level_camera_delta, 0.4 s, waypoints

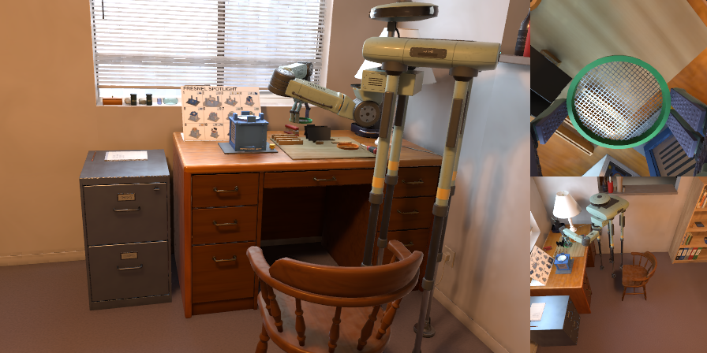R 196 427 2267, 0 100 0, -56 0 -83, 111. Base. Camera 576, 1 31 95, 100 -5 0

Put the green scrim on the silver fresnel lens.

R362440480500495500491
